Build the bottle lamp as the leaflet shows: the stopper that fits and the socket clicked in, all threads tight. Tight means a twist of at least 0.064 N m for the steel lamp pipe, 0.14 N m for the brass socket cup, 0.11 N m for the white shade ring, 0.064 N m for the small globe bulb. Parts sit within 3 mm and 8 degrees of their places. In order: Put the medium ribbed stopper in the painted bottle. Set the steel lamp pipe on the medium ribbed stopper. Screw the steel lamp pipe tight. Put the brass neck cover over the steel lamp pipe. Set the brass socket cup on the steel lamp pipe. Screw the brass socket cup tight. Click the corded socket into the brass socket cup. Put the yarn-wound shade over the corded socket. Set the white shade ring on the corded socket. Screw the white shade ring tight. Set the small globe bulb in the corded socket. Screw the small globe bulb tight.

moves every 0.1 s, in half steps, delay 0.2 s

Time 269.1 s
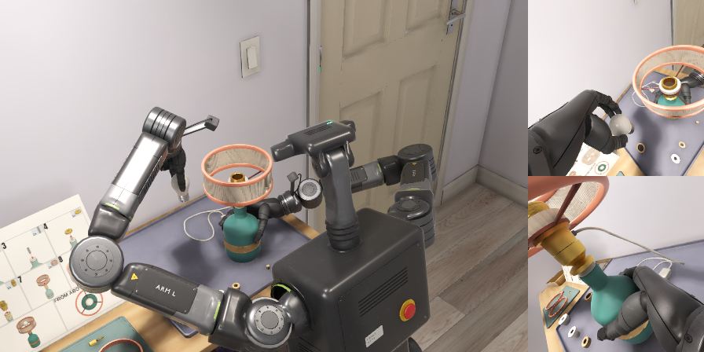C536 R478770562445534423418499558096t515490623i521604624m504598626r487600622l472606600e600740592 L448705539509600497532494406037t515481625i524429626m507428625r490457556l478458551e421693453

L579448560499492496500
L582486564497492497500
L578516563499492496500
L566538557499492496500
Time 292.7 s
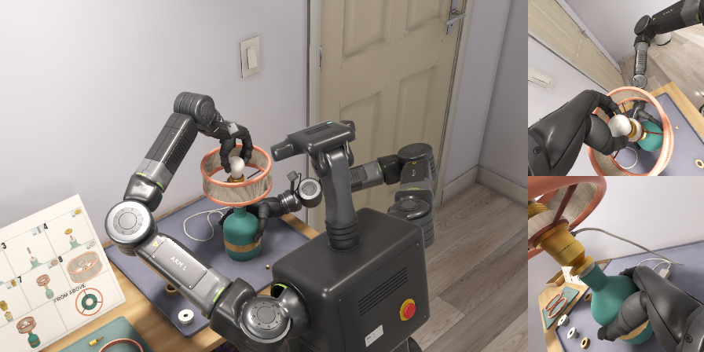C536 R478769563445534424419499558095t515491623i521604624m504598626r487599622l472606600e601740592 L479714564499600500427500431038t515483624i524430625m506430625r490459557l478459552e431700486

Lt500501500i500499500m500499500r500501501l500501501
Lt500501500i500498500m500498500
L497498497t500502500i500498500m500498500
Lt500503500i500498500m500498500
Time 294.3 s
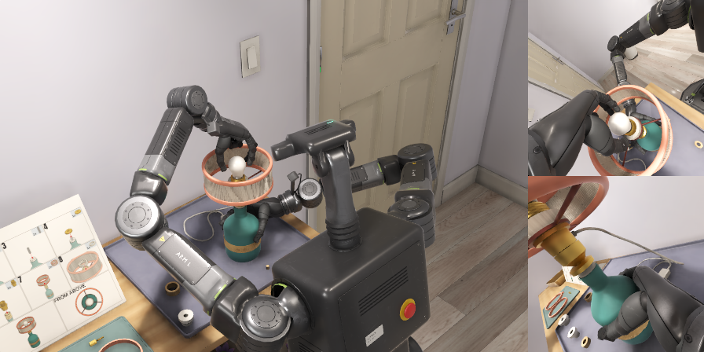C536 R478769562445534423418499558095t515491623i521604624m504598626r487599622l472606600e600740592 L479714564499600499415499447052t515487624i523420626m506419625r490459565l478461559e433701489

L502496498502388498500e515428458
L500498498502388500500
L502498498500388500500
L500498498500388500500e567428514
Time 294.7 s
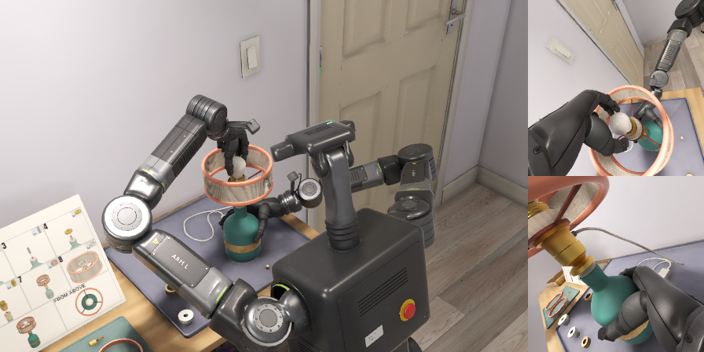C536 R478769562445534423418499558095t515491623i521604624m504598626r487599622l472606600e601740592 L479714563500600500475500403052t515487624i523420626m506419625r490459566l478461559e431689478

L500498498502388500500
L500496498502388500500e590440535
L500496498500388500500
L500496498500388500500
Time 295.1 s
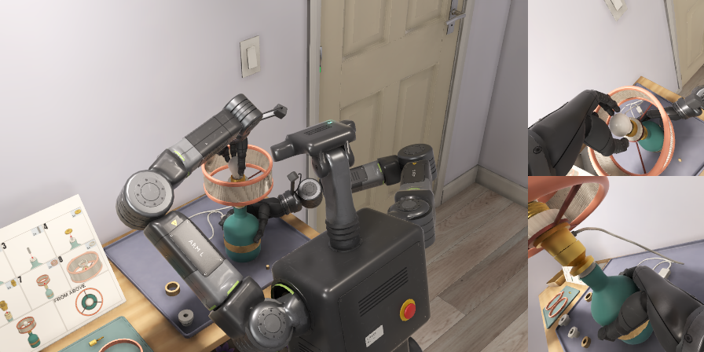C536 R478769562445534423418499558095t515491623i521604624m504598626r487599622l472606600e600740592 L479714564500600500549500413052t515487624i523420626m506419625r490459566l478461559e443675479

L499498496500386500500t500498500i500502500m501502500
L501498496500386500500t500495500i500505500m501505500e574520574
L501500496500392500500i500505500m500505500e573524570
Rm499494500r501497501 L502502498500426500500t500495500i500506500m500505500
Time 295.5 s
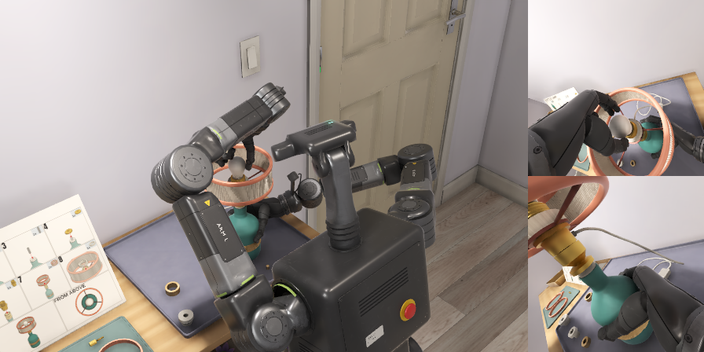C536 R478769562445534423418499558095t515491623i521604624m504598626r487599622l472606600e600740592 L479714564500600500596500471052t515487624i523421626m506420625r490459566l478461559e460668488

L499498496500470500500t501500500i500506500m500505500
L499498494500502500500t501501500i500506500m500505500
L497498497500514498500i500501500m500505500
L500498498500540500500m500505500
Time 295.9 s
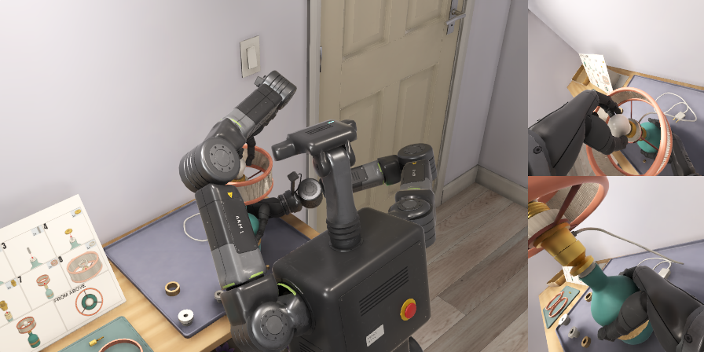C536 R478769562445533423418499558095t515491623i521604624m504598626r488599622l472606600e600740592 L479714564500600500598500522041t514483625i523427626m506426625r490459566l478461559e470672498

L500500498500574500500t500496499i500504499m500501499
L502498498502598500500t500491499i500506499m500503499r500500499l501500499e432488445
L500500498500604498500t500489499i500507499m500504498r500500497l501500497
L502498498500604500500t500488499m500505499
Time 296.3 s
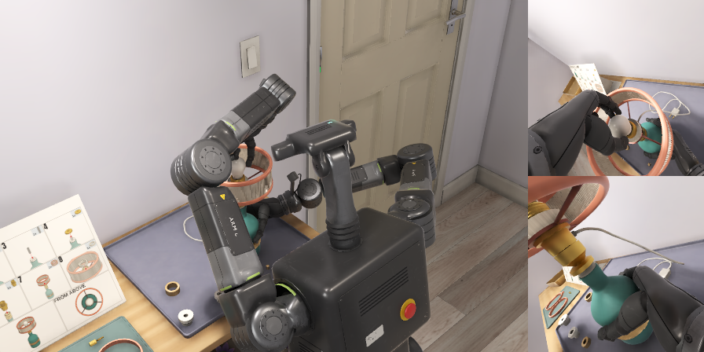C536 R478769562445534423418499558095t515491623i521604624m504598626r488599622l472606600e600740592 L479714563500600500600500496040t515484624i523429626m506429626r490459566l478461559e465670494

Rr500498500 L502500498500604500500i499507498m500506498r500500497l501500497
L501498496502604500500t501487498i499508498r500500497l500500498
L499500496500604500500m500507498l500500498
L499500496500604500500r499500497l500500498
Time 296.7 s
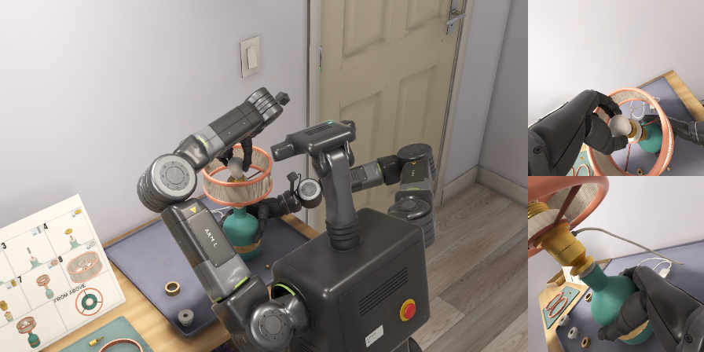C536 R478769562445534423418499558095t515491623i521604624m504598626r488599622l472606600e600740593 L479714564500600500573500432038t515483624i524430626m507429625r491459563l479461556e449673483

L499500496500602500500l500499498
L499500496502572498500r500499497l500499498e461548492
L499498496500534498500
Lr500499498l500499498
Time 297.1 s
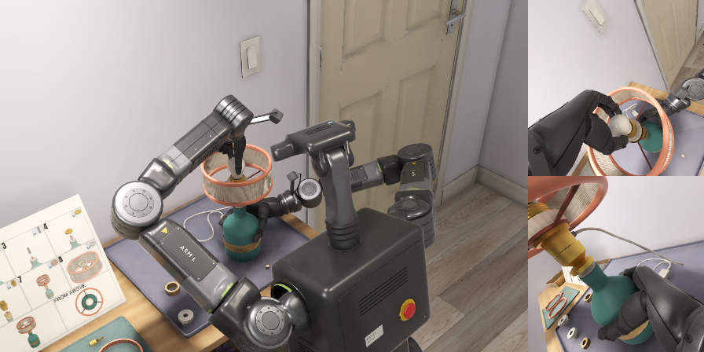C536 R478769563445534424419499558095t515491623i521604624m504598626r487599622l472606600e600740592 L479714564499600500512500401038t515482624i524430625m507429625r490460559l479460554e434685479

hold
hold
L497500495500508500500t499488498r500499499
L497500495500514500500
